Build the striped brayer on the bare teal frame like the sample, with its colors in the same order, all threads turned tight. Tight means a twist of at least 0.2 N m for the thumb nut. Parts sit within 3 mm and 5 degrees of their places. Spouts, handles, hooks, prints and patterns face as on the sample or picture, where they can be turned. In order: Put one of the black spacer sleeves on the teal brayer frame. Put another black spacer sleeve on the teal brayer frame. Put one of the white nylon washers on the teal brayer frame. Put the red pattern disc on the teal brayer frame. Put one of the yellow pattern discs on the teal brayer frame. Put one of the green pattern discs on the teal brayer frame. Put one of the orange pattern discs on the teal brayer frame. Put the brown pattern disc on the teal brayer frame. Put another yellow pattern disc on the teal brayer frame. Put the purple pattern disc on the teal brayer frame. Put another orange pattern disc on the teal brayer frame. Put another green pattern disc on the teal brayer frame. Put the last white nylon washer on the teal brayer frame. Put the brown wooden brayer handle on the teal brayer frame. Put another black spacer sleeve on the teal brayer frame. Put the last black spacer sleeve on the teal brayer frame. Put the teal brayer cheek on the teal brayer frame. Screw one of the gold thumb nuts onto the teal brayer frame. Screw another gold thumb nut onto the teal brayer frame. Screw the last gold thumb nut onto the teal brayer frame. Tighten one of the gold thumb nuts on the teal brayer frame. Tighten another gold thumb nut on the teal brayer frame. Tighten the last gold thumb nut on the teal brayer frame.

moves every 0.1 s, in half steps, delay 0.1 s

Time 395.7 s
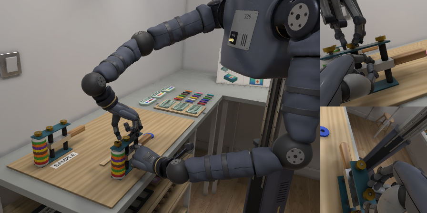C521 R475613460500600500588500547030t515524624i524569625m506569625r490540566l479539560e484541512 L489639460476573565577555467000t533422594i529390621m506460564r490463559l478462554e589591402

R498502501502412499500
R497502499503456501500 Li494527505
hold
R496502499
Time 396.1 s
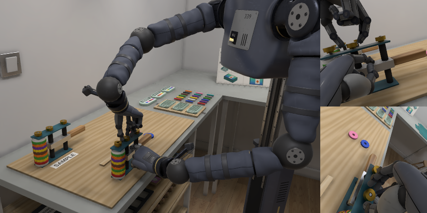C521 R475613460500600500546500589030t515524624i524569625m506569625r490540566l479539560e484537506 L489639460476573565577555467000t533422594i529390622m506460564r490463559l478462554e589591402

hold
R498502501t500505500i500496500m500495500 L506524498i493527505
R498506501
R498508501i500496500m500495500
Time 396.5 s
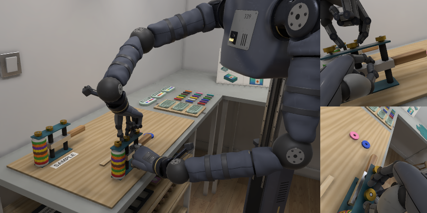C521 R475613460500600500546500589028t515525624i524568625m506568625r490540566l479539560e484537506 L489639460476573565577554467000t533422594i529391622m506460564r490463559l478462554e589591402

R497506499499502498500t500504500i500496500m499500500
R497504499499512498500t500499500i500496500
R497502499500526500500t501500500i499500500m500499500 Li494526505
R498502501500550500500t501505499i499498499m500496499r500500499l500500499
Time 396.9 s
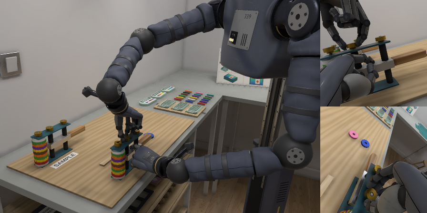C521 R475614460500600500549500587021t515529624i524564626m506566625r490540566l479539560e485538506 L489639460476573564577554467000t533422594i529391622m506460564r490463559l478462554e589591402

R498502501500578500500t501508498i499497499m500495499r500500497l500500497 Li494526504
R496502501500598500500t501507498m500497499e498514541
R496502501498604501500t501508498i499496499m500497499r500500497l501500497
R496502501498606501500t502509498m500496499r500500497
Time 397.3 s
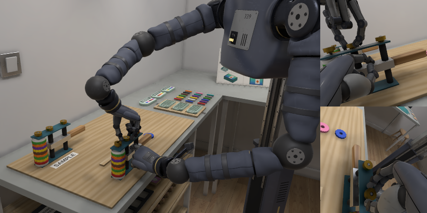C521 R475614460500600501586500552019t514530624i524564625m506564625r490540564l479540557e485541511 L489639460477573565577554467000t533422594i529391621m506460564r490463559l478462554e589590402

R498502501497606499500t502510498i499494499m500495498r500500497l501501498e499518587
R497500499499606498500t502511497i499494498m500494498r500500497l500500498
R497500499500606500500t502512497i499493498r500500497l500500498 L505524496
R497502499498606501500l500500498 Li494525505
